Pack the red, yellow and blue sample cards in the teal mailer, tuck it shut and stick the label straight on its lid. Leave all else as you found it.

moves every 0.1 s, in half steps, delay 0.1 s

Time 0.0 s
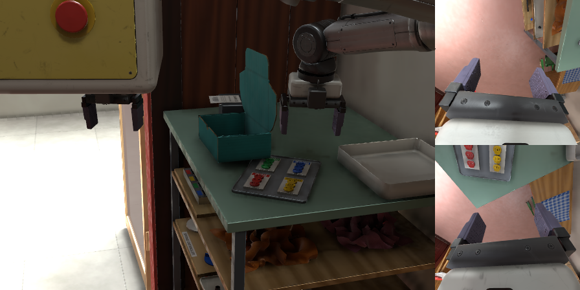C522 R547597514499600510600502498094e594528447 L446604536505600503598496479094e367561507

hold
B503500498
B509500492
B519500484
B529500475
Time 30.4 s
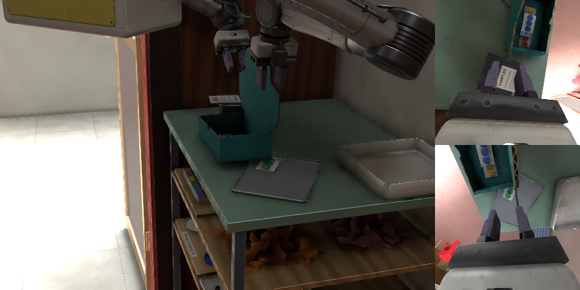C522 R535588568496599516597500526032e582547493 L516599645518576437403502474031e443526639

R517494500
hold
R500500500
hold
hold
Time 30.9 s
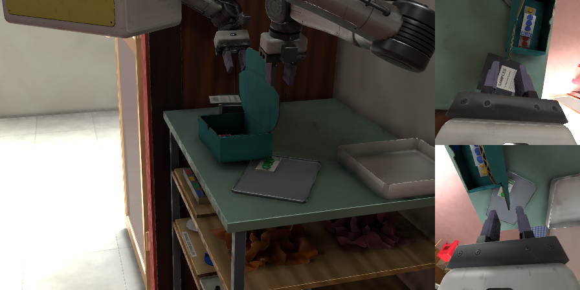C522 R537587568496599516597500526032e582545491 L516599645518576437403501474031e443526639

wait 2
R500514503498498501500 L501510492494498499500
R499528506498496501500 L503522483486496498500
R499540506 L503532473478496497500
R498546507500498500500 L505536466476496495500
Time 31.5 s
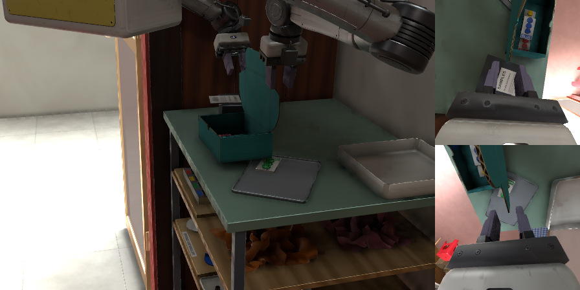C522 R537591569495599515596501528032e581548492 L516602643520571432404501472031e444533637

R498544507 L508532464479498495500
R498536504 L509524471484500495500
R500520503 L505514484490500497500
hold
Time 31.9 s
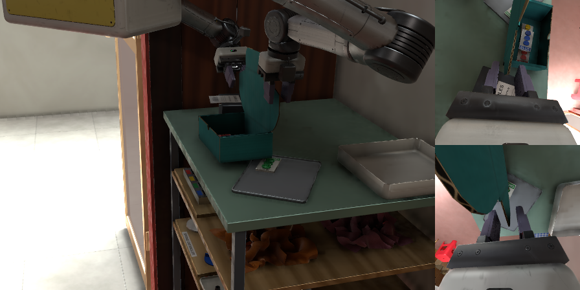C522 R536600570495599515596501528032e580551492 L518608636523559423404500471031e447542632

hold
R500500500502500499467 L501500502500500500469
R502500499
hold
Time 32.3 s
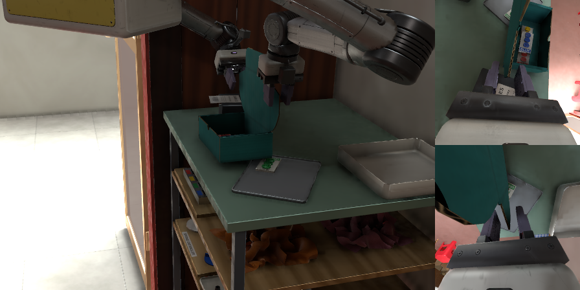C522 R536600570495599516596500528032e580551492 L518608636523559423404500471031e447542631

hold
hold
hold
hold
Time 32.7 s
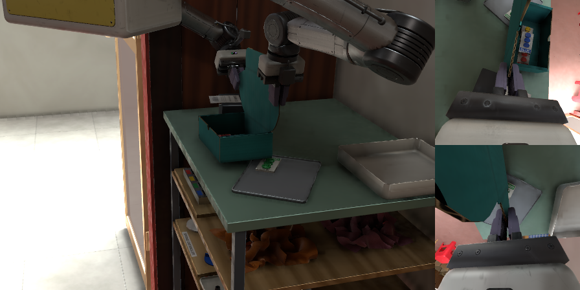C522 R536600570495599516596500528003e580551492 L518608636523559423404500471003e447542631

hold
hold
hold
R494500502500506500500 L496500501500494500500
R488500504499516498500 L490500500501484502500
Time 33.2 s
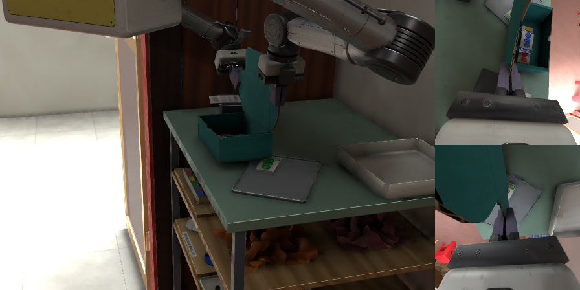C522 R536600570496599516596500526002e580551492 L517608636524559423405500469002e446541633

R475500506500530497500 L480500503500472503500e435468553
R469500508500542497500 L473498500500462503500
R463500510500548497500 L467500499498454504500
R459500512502552496500 L466498498498450504500
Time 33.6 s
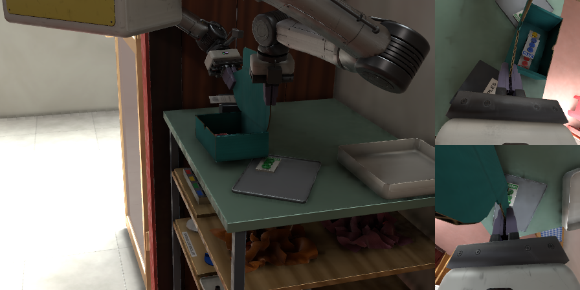C522 R530600571502599516600498499002e576558497 L512608636543560432416498445002e429534644

R459500515501554494500 L468498496498450504500
R460502517501554494500e459558542 L469498495497450502500
R461502518501552494500e453558544 L471500494497452502500
R461502518501552494500 L471500491498452501500
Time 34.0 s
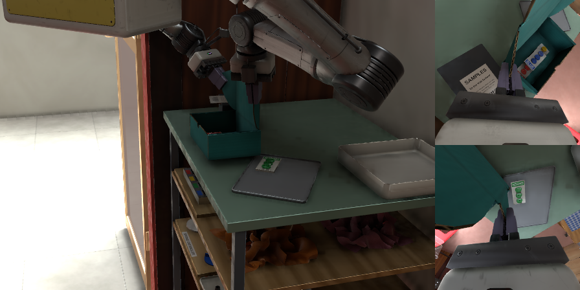C522 R522600574512598515592495460002e568569505 L505608636563561453443495418002e412530651

R464504519502554493500e462536553 L473500490498452501500
R464508519505554494500e474518556 L476500488499452498500
R470510517507552492500e481508556 L482500486500452497500
R472512513509550491500e485504551 L484502482502452496500
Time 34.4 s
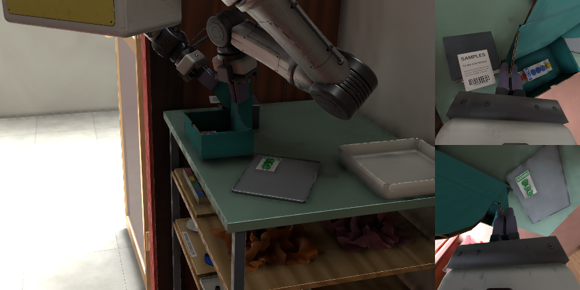C522 R514601577522597511568493427002e561574517 L500608634577561480478496403002e401528652

R475516510510550490500e486502545 L488504477502452493500
R480518510512550489500e487498544 L490506475503452490500
R481518509515548489500e498486551 L494506475502454489500e471574477
R483518507515546487500e507468567 L497506475502458486500
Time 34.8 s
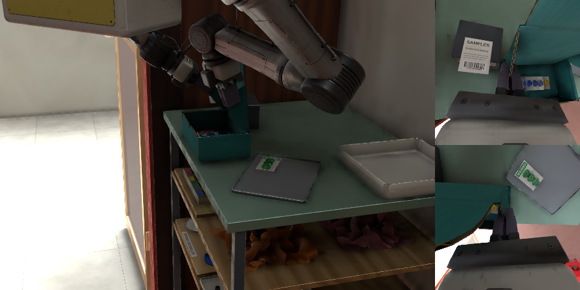C522 R509605579533594510537497407002e559573527 L497609629582556512515499401002e395539649

R482520503516534481500e509448587 L495510479503468478500
R481520501513522473500e501432610 L489514485504480472500
R479524498511510467500e483422629 L483518490506492468500
R479526495511504465500e459420637 L484520495510498466500
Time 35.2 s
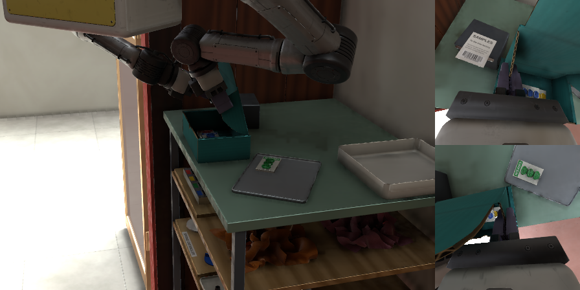C522 R505609580552585512519502402002e559560549 L495611626588538529532497405002e386558640

R481528494510500463500e432426634 L484524495510500466500
R484528495508500464500e414440617 L485524496510500466500e473554453
R489524495507500472500e423460584 L488520497508500474500e488536467
R493518498506500481500e442476552 L493514498505500484500
